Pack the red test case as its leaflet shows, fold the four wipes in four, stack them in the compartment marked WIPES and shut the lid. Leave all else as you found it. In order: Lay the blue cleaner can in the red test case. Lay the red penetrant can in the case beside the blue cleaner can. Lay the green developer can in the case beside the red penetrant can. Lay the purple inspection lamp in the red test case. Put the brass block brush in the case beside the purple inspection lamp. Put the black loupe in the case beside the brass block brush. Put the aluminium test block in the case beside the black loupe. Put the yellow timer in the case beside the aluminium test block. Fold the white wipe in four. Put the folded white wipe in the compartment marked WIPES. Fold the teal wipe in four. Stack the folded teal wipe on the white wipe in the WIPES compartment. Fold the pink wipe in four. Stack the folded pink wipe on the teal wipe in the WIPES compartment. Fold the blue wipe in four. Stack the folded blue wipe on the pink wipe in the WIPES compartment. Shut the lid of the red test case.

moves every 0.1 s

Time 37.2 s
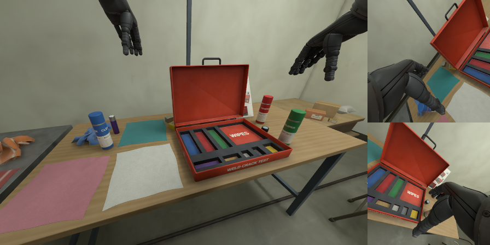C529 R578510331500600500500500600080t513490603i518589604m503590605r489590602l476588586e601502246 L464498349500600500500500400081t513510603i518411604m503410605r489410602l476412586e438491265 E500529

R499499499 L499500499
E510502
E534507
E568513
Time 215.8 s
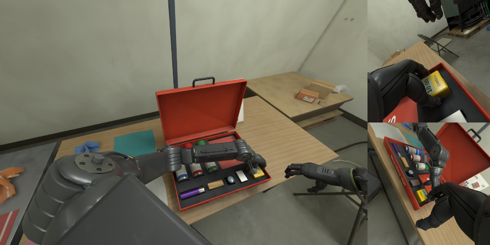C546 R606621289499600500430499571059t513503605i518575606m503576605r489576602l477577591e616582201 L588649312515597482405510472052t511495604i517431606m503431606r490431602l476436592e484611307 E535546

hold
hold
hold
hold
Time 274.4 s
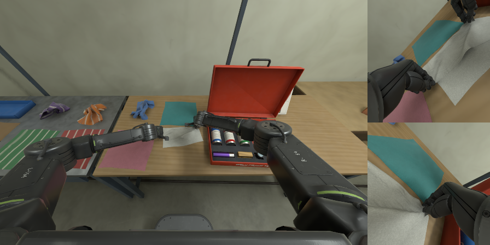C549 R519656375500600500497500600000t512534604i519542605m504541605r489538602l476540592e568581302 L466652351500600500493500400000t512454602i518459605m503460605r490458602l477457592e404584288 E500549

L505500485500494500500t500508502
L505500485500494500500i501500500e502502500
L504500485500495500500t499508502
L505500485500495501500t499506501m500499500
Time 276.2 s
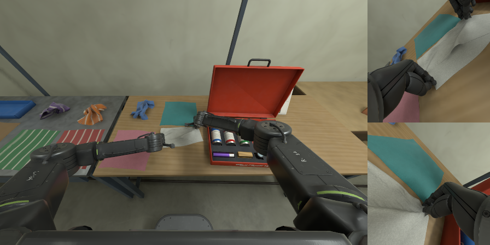C549 R519656375500600500497500600000t512534604i519542605m504541605r489538602l476540592e568581303 L469655341500600500508500400000t512457599i521460605m503460604r490458602l477456592e405588286 E500549

L499494503500501500500t496523503i502482504m499486502r500488500l499487500
L498492504500502500500t496525502i502480503m500482502r500485500l501485500
L497491506500504500500t499515501i499487501m501488500
L496491510500506500500t501506501i500492500m501493499
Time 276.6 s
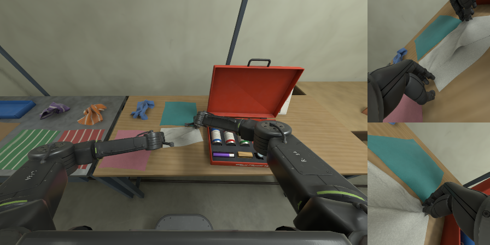C549 R519656375500600500497500600000t512534604i519542605m504541605r489538602l476540592e568581303 L468653342500600500506500400025t508480601i522443608m502443606r489442602l477440592e404587287 E500549

L495491514500508500500i499496499
L493493518500510500500t502500501i499496498
L493494520501512500500i498497498
L492495521501512500500t502499501i498498498l500499500
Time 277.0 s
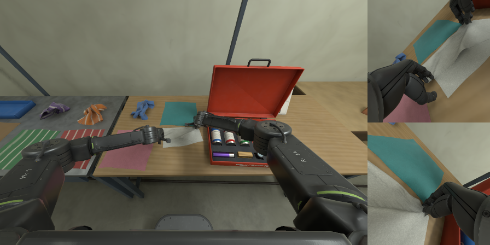C549 R519656375500600500497500600000t512534604i519542605m504541605r489538602l476540592e568581303 L466650348500600499495499400029t510482603i520441607m503440605r489440603l477439592e402584287 E500549

L492495520501512500500i498499499
L492495520500512500500i499500499e499486507
L492495519500511500500e500487507
L494496516500510500500
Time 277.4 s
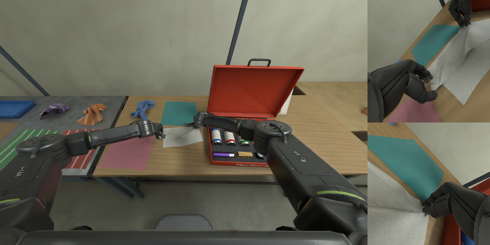C549 R519656375500600500497500600000t512534604i519542605m504541605r489538602l476540592e568581303 L464649355500600500481500402029t511481604i519440606m503440605r489440603l477438592e402580289 E500549

L496497511500507500500t501500501i499500500
L498498506
hold
hold
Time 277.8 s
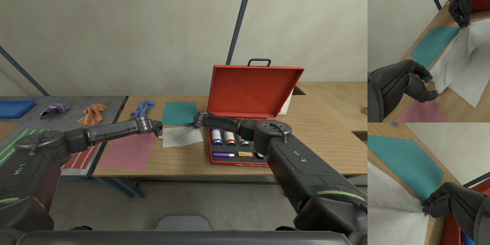C549 R519656375500600500497500600000t512534604i519542605m504541605r489538602l476540592e569581302 L462649358500600500475499403029t512481604i518440606m503440605r489440603l477438592e402578290 E500549

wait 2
Lt500503501i499496501m500504498r500500499
Lt500512501i498486501m501514489r500511494l501505499
Lt500521500i496477499m502522474r501522480l504521490
Lt500524498i496477497m502518467r502524463l505529474
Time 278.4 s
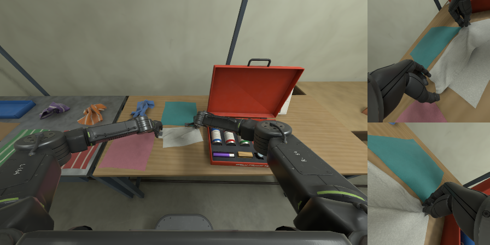C549 R519656375500600500497500600000t512534604i519542605m504541605r489538602l476540592e568581302 L462649358500600500475500403039t512492606i516426607m504455592r491453594l479447590e402578290 E500549

Lt500518498m501508474r501513465l503521463
Lt501510498m500501484r500503478l501508471
Lm500501494r500500490l500500485
Lm500500496r500500496
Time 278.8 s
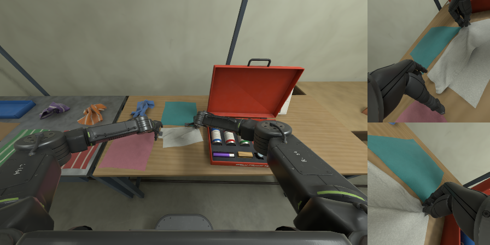C549 R519656375500600500497500600000t512534604i519542605m504541605r489538602l476540592e568581302 L462649358500600500475500403060t513510603i513412604m505464565r491466558l482468552e402578290 E500549

Lt500498501i500502501r501500497l500499498
Lt500492501i500507501
L500500500500499500500t500489501i500511501
L501501501500498500500t500489500i500512500
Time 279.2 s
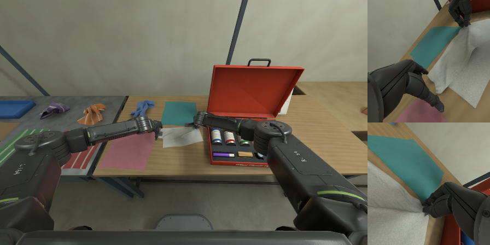C549 R519656375500600500497500600000t512534604i519542605m504541605r489538602l476540592e568581302 L462649358500600500476500403051t513505604i513419606m505463563r492466556l482467550e402578290 E500549

L501501501t500492500
L501502501501497500500t500496499i500508500
L500502501501497500500t500495499i500511500
L500502501500497500500t500490500i500512500
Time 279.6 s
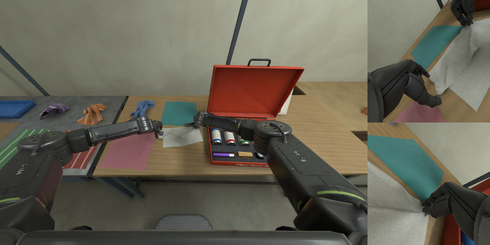C549 R519656375500600500497500600000t512534604i519542605m504541605r489538602l476540592e568581302 L463649359500600500478500402035t513495605i513432606m505463563r492466556l482467550e403579290 E500549

L501502501500497500500t500490500i500504500
L501501501500497500500t500491500i500503500
L501501501500497500500t500500499i500505499
L501501501500497500500t500496499i501510498m500500498r500500498l501500498
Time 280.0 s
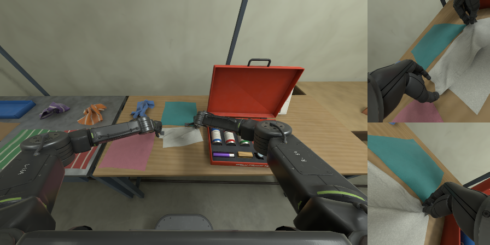C549 R519656375500600500497500600000t512534604i519542605m504541605r489538602l476540592e568581302 L463650359500600500482500402022t513485605i513439605m505463562r492466556l482467550e404580290 E500549

L501502501t500497500i500501500m501500500r499500500l501500500
L501502502501497500500t500497500i500501500
L501502502501497500500t500493499i500504499m500500499r500500499l500500499
L501502501500497500500t499499500i499497500m499500500r501500500l500501500
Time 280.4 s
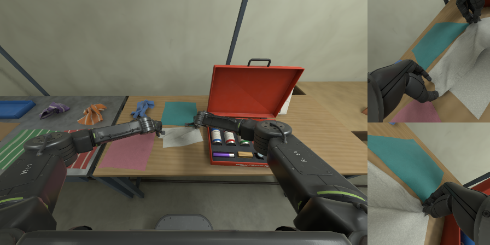C549 R519656375500600500497500600000t512534604i519542605m504541605r489538602l476540592e568581302 L463651360500600500485500401015t513481604i513444605m506464562r491466555l482467550e405581291 E500549

L501502501500497500500l500500501
L501502501m500500501r500500501l500500501
L501502501500497500500t500501500
L500502501500497500500
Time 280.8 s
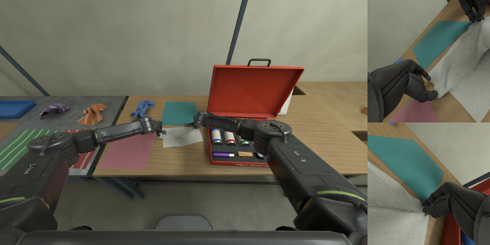C549 R519656375500600500497500600000t512534604i519542605m504541605r489538602l476540592e568581302 L463652361500600500488500401018t512482604i513439605m505464562r492466555l482467550e406582291 E500549

L500502501500497500500
L500502501501497500500
L501502501
L501503500
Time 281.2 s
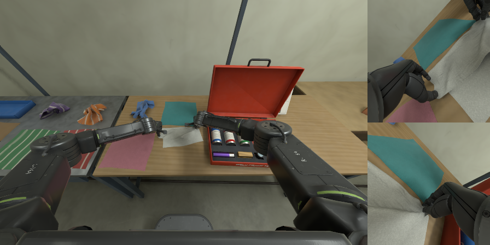C549 R519656375500600500497500600000t512534604i519542605m504541605r489538602l476540592e568581302 L463653362500600500491500400018t512482604i513439605m505464562r492466555l482467550e407583291 E500549

L501503500500499500500
L500504499
L500504499
L500505499
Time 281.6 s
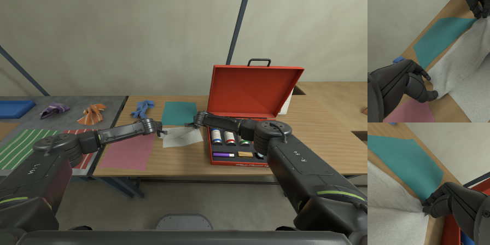C549 R519656375500600500497500600000t512534604i519542605m504541605r489538602l476540592e568581302 L463654362500600500492500400018t512482604i513439605m505464562r492466555l482467550e407584291 E500549

L501504499
L501504499
L501504499
L500504499
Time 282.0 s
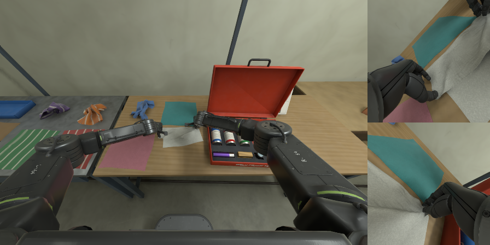C549 R519656375500600500497500600000t512534604i519542605m504541605r489538602l476540592e568581302 L463656362500600500492500400018t512482604i513439605m505464562r492466555l482467550e408584291 E500549

L500503499
hold
hold
hold
L500497499500501500500
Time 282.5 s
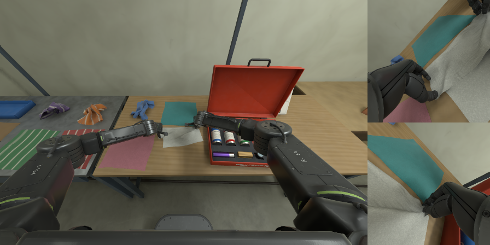C549 R519656375500600500497500600000t512534604i519542605m504541605r489538602l476540592e568581302 L463657362500600500492500400018t512482604i513439605m505464562r492466555l482467550e408585291 E500549

L501494499500503500500
L502494499500509500500
L504496499500514500500
L504499499501514500500
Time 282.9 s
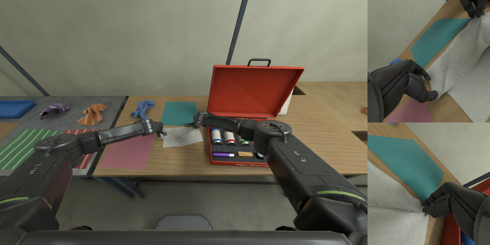C549 R519656375500600500497500600000t512534604i519542605m504541605r489538602l476540592e568581302 L464656362500600500484500401018t512482604i513439605m505464562r492466555l482467550e407584291 E500549

L503502499500511500500
L502503499
L501503499
L501502499
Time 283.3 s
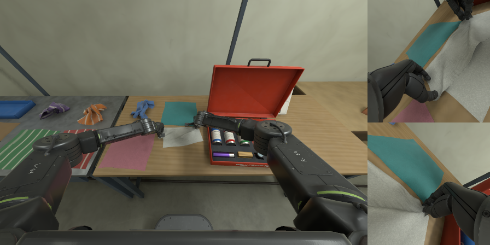C549 R519656375500600500497500600000t512534604i519542605m504541605r489538602l476540592e568581302 L464657362500600500475500403018t512482604i513439605m505464562r492466555l482467550e407583291 E500549

hold
hold
hold
Lt500495500i500504500
hold
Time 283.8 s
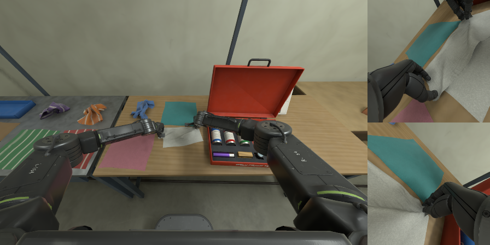C549 R519656375500600500497500600000t512534604i519542605m504541605r489538602l476540592e568581302 L464657362500600500475500403015t512480604i512441605m505464562r492466555l482467550e408583291 E500549

hold
Lt500496500i500504500
Li500504500
Lt500497500i500504500
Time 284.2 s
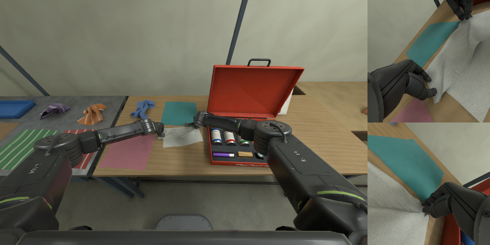C549 R519656375500600500497500600000t512534604i519542605m504541605r489538602l476540592e568581302 L464657362500600500475500403009t513475604i513445605m505464562r492466555l482467550e408583291 E500549

Lt500497500i500504500
Lt500497500i501504500
Lt500496500i501505500
Lt500496500i501505500
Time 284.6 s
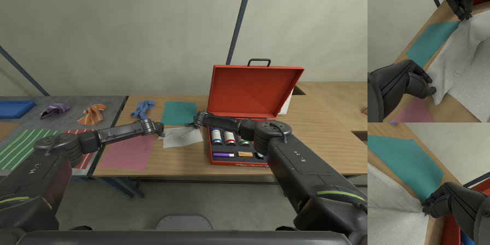C549 R519656375500600500497500600000t512534604i519542605m504541605r489538602l476540592e568581303 L464657362500600500475500403003t513471604i513449605m505464562r492466555l482467550e408583292 E500549

Lt500496500i500505500
Lt500496500i500505500
Lt500496500i501505500
Lt500496500i501506499
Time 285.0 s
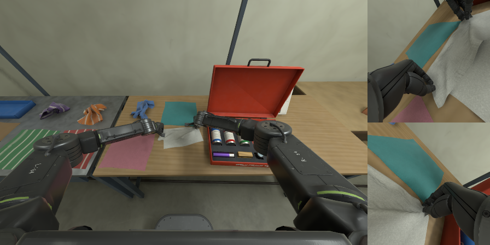C549 R519656375500600500497500600000t512534604i519542605m504541605r489538602l476540592e568581303 L464657362500600500475500403000t513467604i514454606m505464562r492466555l482467550e408583292 E500549

Lt500496500i501506499
Lt500495500
Lt500495500i501505499
Lt500494499i500503499
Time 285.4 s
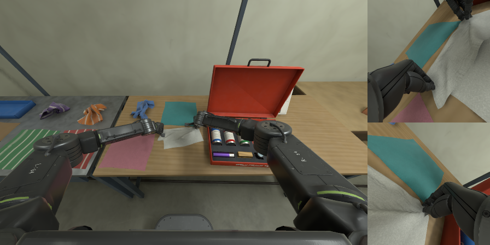C549 R519656375500600500497500600000t512534604i519542605m504541605r489538602l476540592e568581303 L464657362500600500475500403000t512465606i514456606m505464562r492466555l482467550e408583292 E500549

Lt501493498i501507498l500500499
Lt501489495i502512495m500500497r500500498l500500498
Ll501500498
Lr500500497l501500498
Li501510496m500500497l501500498
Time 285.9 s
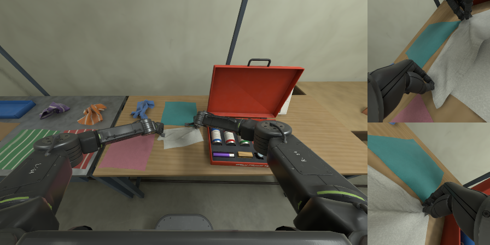C549 R519656375500600500497500600000t512534604i519542605m504541605r489538602l476540592e568581302 L464657362500600500475500403000t511464604i515458605m505463559r492466553l483467548e408583292 E500549

Lr500500498
Lm500500497r500500498l500500498
Lm500500497r500500498
Lr500500498l500500498
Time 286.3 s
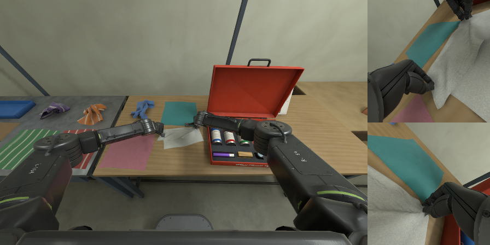C549 R519656375500600500497500600000t512534604i519542605m504541605r489538602l476540592e568581303 L464657362500600500475500403000t511464604i515458605m505463555r492467550l482467546e408583292 E500549

L500497499m500500498r500500498
L500494499t503490497
L500492498501499500500t502496498i500504498m500500501r500499500
L500492497501498500500t502508500i498491500m500500505r500500502l500500501e499495502
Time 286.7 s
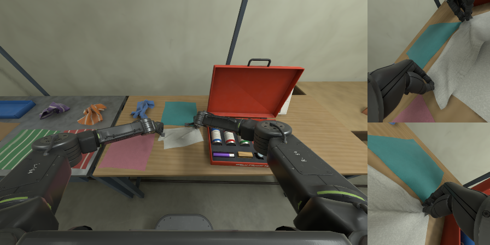C549 R519656375500600500497500600000t512534604i519542605m504541605r489538602l476540592e568581302 L464656362500600500475500403000t511465605i515457605m505463554r492467549l482467545e407583291 E500549

L500494495500494500500t502516500i498483500m500501506r500500504l500500504
L499496493500491500500t501516500i498483500m500500506l500500504
L500498491500490500500i499489500
L500499490500490500500r500500502
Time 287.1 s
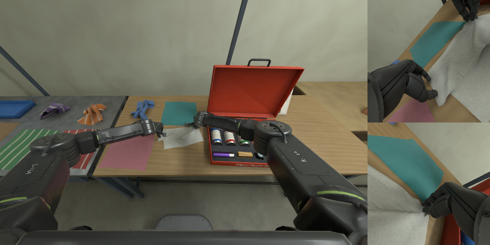C549 R519656375500600500497500600000t512534604i519542605m504541605r489538602l476540592e568581302 L464655360500600500484500401017t512481604i513440605m505464562r492467553l482467548e406583291 E500549

L500500492499492500500l500500502
L500501493498493500500m500500501
L500502495r500500501
L501503497
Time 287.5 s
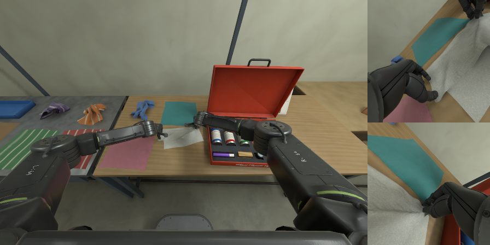C549 R519656375500600500497500600000t512534604i519542605m504541605r489538602l476540592e568581302 L464655358501600499491499400018t512482604i513439605m505464562r492467555l482467550e406584290 E500549

L500503499
L500504499
L500504499
L500504499
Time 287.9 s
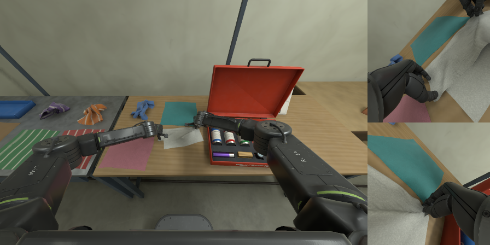C549 R519656375500600500497500600000t512534604i519542605m504541605r489538602l476540592e568581302 L464657358500600498492499400018t512482604i513439605m505464563r492467555l482467550e407584290 E500549

L500504499
L501503499
hold
L500502499
L500502499
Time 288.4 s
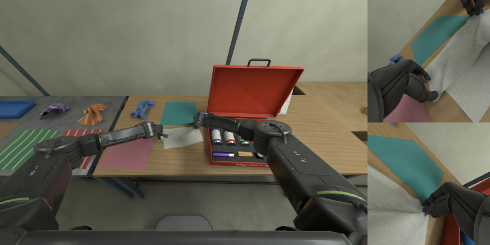C549 R519656376500600500497500600000t512534604i519542605m504541605r489538602l476540592e568581303 L464657358500600499492499400018t512482604i513440605m505464563r492467555l482467550e407585290 E500549

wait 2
Lt500495500i500503500
hold
Li500504500
Lt500496500
